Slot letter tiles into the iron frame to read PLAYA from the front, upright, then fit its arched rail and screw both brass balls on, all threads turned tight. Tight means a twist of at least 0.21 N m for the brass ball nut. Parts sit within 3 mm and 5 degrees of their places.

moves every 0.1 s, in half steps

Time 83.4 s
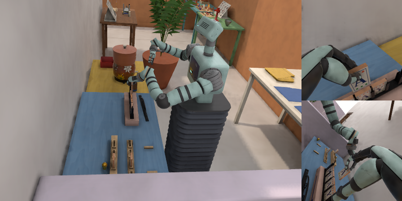C533 R522697681488585448481447417081t513490603i518589604m503590605e595698736 L488717631494586550599500512006t513471604i518453606m504453606e539689541

L495494605e489486603
L497508599e501492600
L496530586e508494590
L498544560e507490562
L500550523e502492530
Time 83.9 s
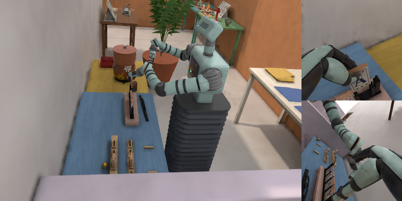C533 R522697681488585448481447418081t513490603i518589604m503590605e595698736 L486723656494586550599500512006t513471604i518453606m504453606e539686566

L500536500e502496509
L500514494502500501500e501498502
L502500494
L503498497
hold
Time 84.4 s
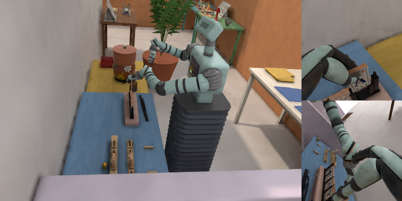C533 R522697680488585448481447417081t513490603i518589604m503590605e595698736 L486729657494586551599500512006t513471604i518453606m504453606e539686567

hold
hold
L502496494
hold
L504496495
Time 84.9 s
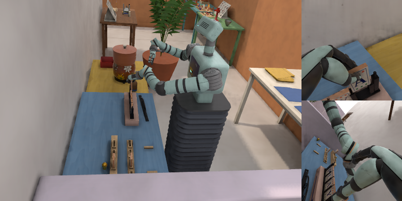C533 R522697680488585448481447418081t513490603i518589604m503590605e595698736 L486729656494586551599500512006t513471604i518453606m504453606e539686567

hold
hold
L502504499499502504500
L502514501498502508500
L502522499e502500509
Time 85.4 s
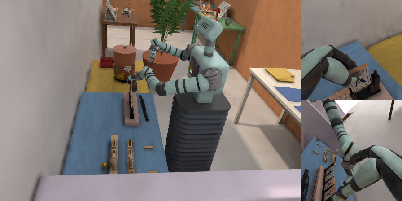C533 R522697681488585448481447418081t513490603i518589604m503590605e595698736 L486731656492586550599503511006t513471604i518453606m504453606e539687567

L502530499499500502500e497490510
L501532496e497488512
L503532497e501492513
L502532499e502492515
L503532497e501494517
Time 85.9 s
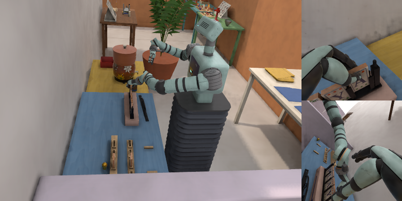C533 R522697681488585448481447417081t513490603i518589604m503590605e595698736 L486741657491586550599504511006t513471604i518453606m504453606e539685570

L503524497e502500513
L502514499
L503506497
hold
hold
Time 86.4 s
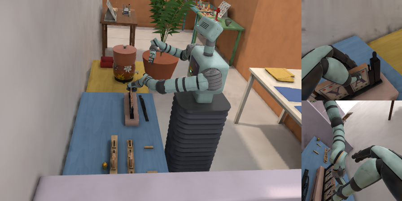C533 R522697681488585448481447418081t513490603i518589604m503590605e595698736 L486745656491586550599504511006t513471604i518453606m504453606e540685571

L502496499
hold
Rt515507502i501506498m500503500
Rt540533497i502515492m500513497
Rt550558483i504526483m500524492
Rt532575466i504526480m500531485
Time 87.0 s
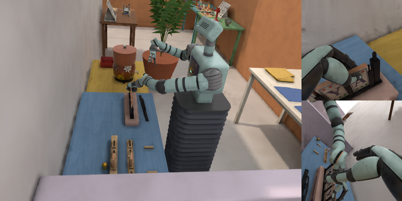C533 R522697681488585448481447418073t551516602i520602598m503602603e595698736 L486745656491586550599504511006t513471604i518453606m504453606e540685571

Rt500569462i503518485m500525484
Ri501507493m500513490
Rt483522487i501504495m500505495
Rt490507497i500497502m500499501
Rt497501501i498476511m501483510
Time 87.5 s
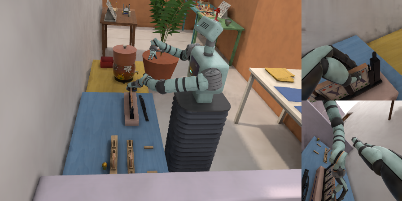C533 R522697681488585448481447418025t550585564i522618584m503626588e595698736 L486745656491586550599504511006t513471604i518453606m504453606e540685571

Rt503497502i497458509m501461512
Rt503497502i498458501m501452504
Rt504496502i499472493m500463496
Rt503498501
Rt502498501m500493496
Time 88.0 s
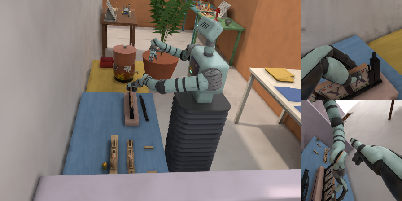C533 R522697681488585448481447418000t553581567i520569588m504573595e595698736 L486745656491586550599504511006t513471604i518453606m504453606e540685571

hold
Rm500499499 Lt501489497i499507497m500504498
Lt500496499i500503499m500501499
Lt500501500i500499500m500499500
Lt500501500i500499500m500499500
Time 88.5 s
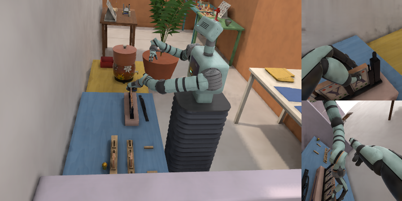C533 R522697681488585448481447418000t554580567i519567588m504571593e595698736 L486745656491586550599504511008t513473605i518452606m504452606e540685571

L502494499t500502500i500498500m500498500
Lt500502500i500498500m500498500
Lt500505500i500493500m500493500
Lt500510500i500488500m500488500
Lt500512500i500486500m500487500
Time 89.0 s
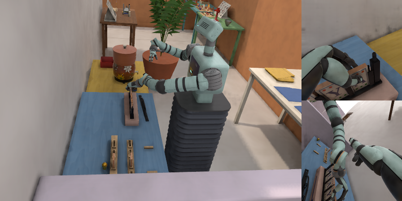C533 R522697681488585448481447418000t554580567i519567588m504571593e595698736 L486745656491586550599504511021t513478605i518445606m503445606e540685571

Lt500508500
hold
hold
hold
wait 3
L503494497
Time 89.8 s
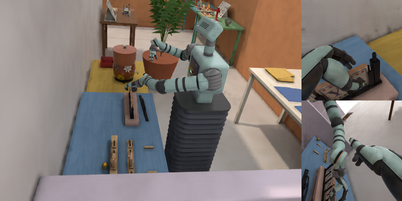C533 R522697681488585448481447418000t554580567i519567588m504571593e595698736 L486745656491586550599504511038t513486605i518435606m503436606e540685571

L503472497
L503448497
L506426485
R503500497500502500500 L510414465e474452451
R502514484502510499500 L519438435499502502500e478464425
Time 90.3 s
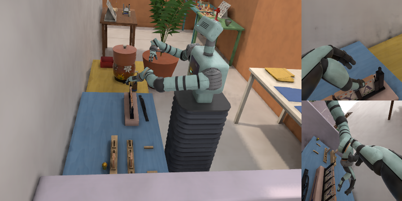C533 R522698680487585448480447418000t554580567i519567588m504571593e596698736 L487729651491586550599505511038t513486605i518435606m503436606e535678563

R502528471505520497500 L526470408e486482402
R501540461505528497500 L528490394500502500500e497494395
R500546456505532497500 L529498392498502499500e505494395
R502548457505534497500 L528500394498502501500e514494398
R501548459505534497500 L528500396e523494398
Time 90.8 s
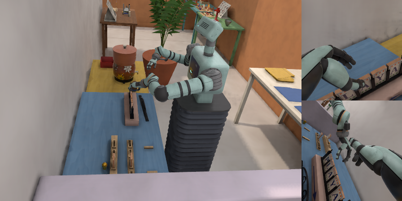C533 R521711670477588458455452425000t554580567i519567588m504571593e603707730 L495727623489586549599507509038t513486605i518435606m503436606e536675534

R501548459507534496500 L530498396500502500500e530490401
R500550456507534496500 L530500394498502499500e536486402
R500548454505534497500 L528502394498502499500e544484404
R500548456505534497500e524562422 L528502394499502502500e553482407
R500548456507534498500 L529500392499502502500e561476411
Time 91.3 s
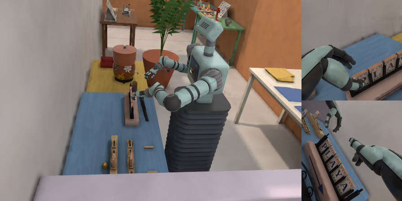C533 R520726658469591471431458441000t554580567i519567588m504571593e610721715 L502727594489587549599509507038t513486605i518435606m503436606e547671507

R500548454507536496500 L529500392498502499500
R500550456507536496500 L530500394498502499500
R498550456507534496500 L530500394499502502500
R498550456505534495500e527522397 L528500396499502502500e583462436
R499554458505534495500e523510426 L528500396
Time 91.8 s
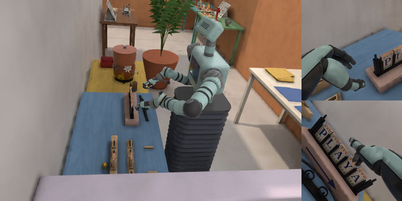C533 R520741646466593488413464466000t554580567i519567588m504571593e619732685 L510727564488587548599510506038t513486605i518435606m503436606e569663486

R498564462507532496500e519504447 L527498397498502499500
R499570466505526497500e512502466 L526498399498504501500
R502562480502516499500e504500493 L527500397
R502546492502508501500e498500514 L526498399499502502500
R502524501e496498513 L528496402
